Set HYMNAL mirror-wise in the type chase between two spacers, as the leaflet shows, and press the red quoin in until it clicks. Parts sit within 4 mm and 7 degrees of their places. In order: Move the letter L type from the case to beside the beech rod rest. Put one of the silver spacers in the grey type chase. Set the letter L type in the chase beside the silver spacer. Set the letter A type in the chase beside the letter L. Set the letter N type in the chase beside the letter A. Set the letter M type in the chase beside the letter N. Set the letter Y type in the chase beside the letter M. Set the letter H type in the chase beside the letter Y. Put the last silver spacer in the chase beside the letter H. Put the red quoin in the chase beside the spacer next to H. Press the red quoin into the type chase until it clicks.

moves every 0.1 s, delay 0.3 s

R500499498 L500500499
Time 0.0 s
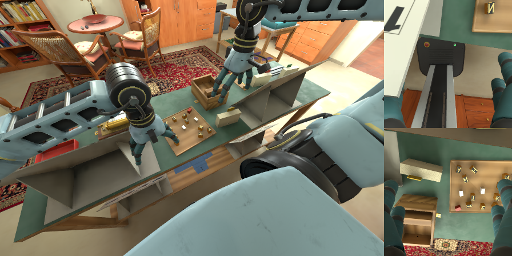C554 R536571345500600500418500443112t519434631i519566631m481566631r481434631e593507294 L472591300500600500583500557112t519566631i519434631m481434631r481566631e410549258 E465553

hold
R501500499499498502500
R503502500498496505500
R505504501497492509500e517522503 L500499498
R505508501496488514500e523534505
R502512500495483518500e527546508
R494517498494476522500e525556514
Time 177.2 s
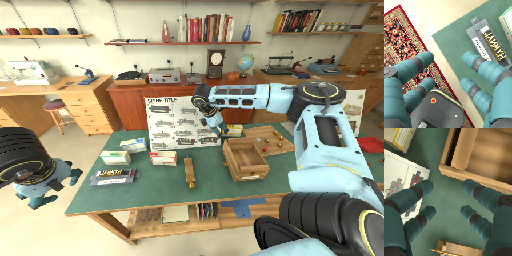C539 R540599371543589517538500407032t519476631i519524631m481524631r481476631e581541321 L406590296458588521545500589032t519524631i519476631m481476631r481524631e383545223 E470539

R576503542
R575508538
R574519529
R574530520501499499500
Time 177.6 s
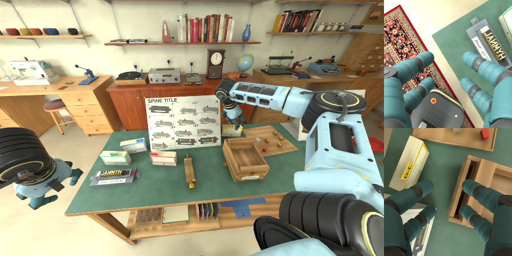C539 R564599386543589517538499408032t519476631i519524631m481524631r481476631e589545317 L406590296458588521545500589032t519524631i519476631m481476631r481524631e383545223 E470539

R573541511e517521489
R571547507e516523489
R563549504e510519493
R552548502
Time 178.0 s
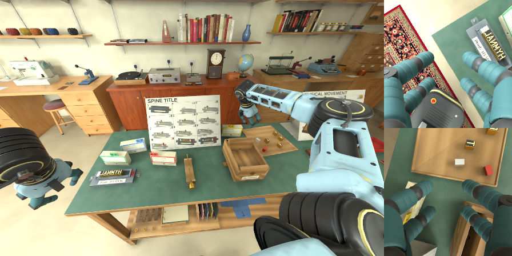C539 R588608394543589517539499408032t519476631i519524631m481524631r481476631e594550314 L406590296458588521545500589032t519524631i519476631m481476631r481524631e383545223 E470539

R535539501
R519530500
R508517500
hold
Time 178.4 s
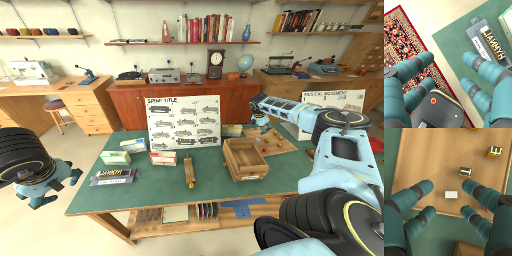C539 R606623395543589517539499408032t519476631i519524631m481524631r481476631e596556312 L405590296458588521545500589032t519524631i519476631m481476631r481524631e383545223 E470539

hold
hold
hold
hold
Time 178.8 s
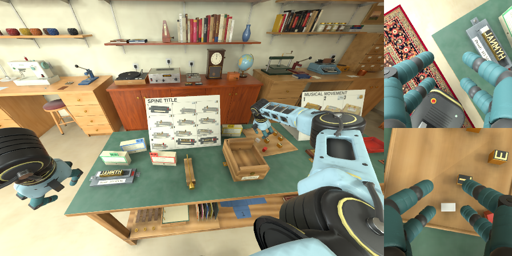C539 R608627395543588518539500408032t519476631i519524631m481524631r481476631e595557313 L406590296458588521545500589032t519524631i519476631m481476631r481524631e383545223 E470539

hold
R499499498
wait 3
R499505499
R499511499
R500518499
R500521499501500500500
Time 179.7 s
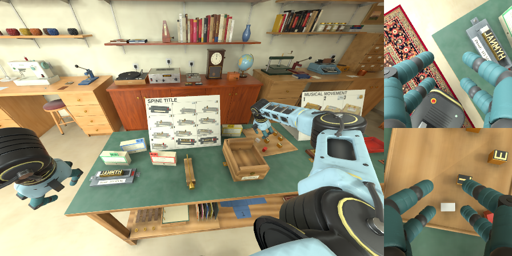C539 R608627395543588518539500408032t519476631i519524631m481524631r481476631e596557313 L406590296458588521545500589032t519524631i519476631m481476631r481524631e383545223 E470539

R500520499
R500515499
R500509498
hold
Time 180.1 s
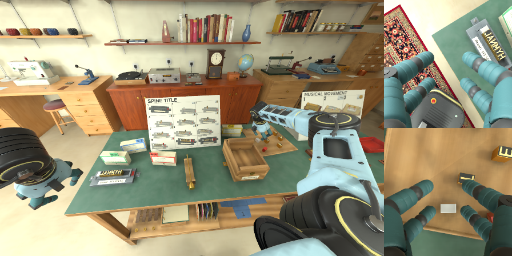C539 R608632395543588518539500408032t519476631i519524631m481524631r481476631e594558314 L406590296458588521545500589032t519524631i519476631m481476631r481524631e383545223 E470539

hold
hold
hold
Rm500492501r500507501
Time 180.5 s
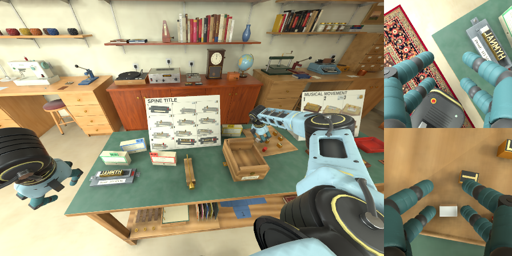C539 R608636395543588519539500408032t519476631i519524631m481524631r481476631e594559314 L406590296458588521545500589032t519524631i519476631m481476631r481524631e383545223 E470539

Rm500485496r500515496
Rm500485496
Rm500485495r500515495
Rm500485495r500515495
hold
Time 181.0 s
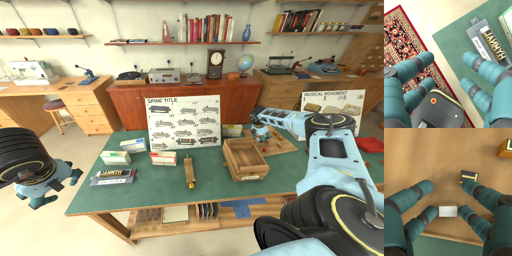C539 R608636395543588519539500408032t519476631i519524631m481518631r481482631e594559314 L406590296458588521545500589032t519524631i519476631m481476631r481524631e383545223 E470539

Rr500514494
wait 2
R499493499m500485494
R499485499500499499500
R497471499
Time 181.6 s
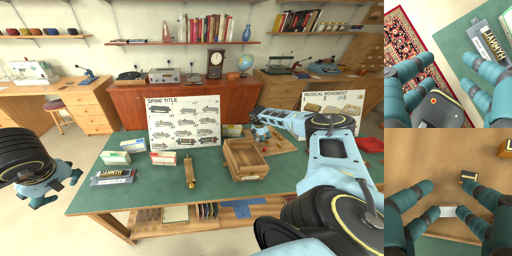C539 R608636395543588519539500408032t519476631i519524631m481518631r481483630e594559314 L406590296458588521545500589032t519524631i519476631m481476631r481524631e383545223 E470539

R492460498500497500500
R478454496500491500500
R462455493500484500500
R445459490499477500500
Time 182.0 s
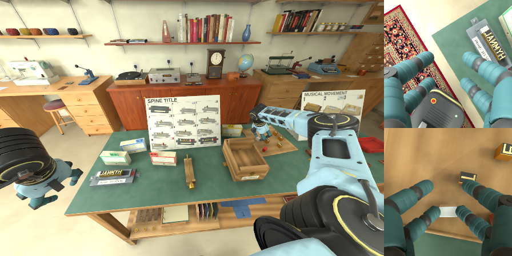C539 R607630395544588519540500408032t519476631i519524631m481517631r481482630e596557312 L406590296458588521545500589032t519524631i519476631m481476631r481524631e383545223 E470539

R433463488499472500500
R425466486499469500500
R421468485500468500500
R420468485500467500500
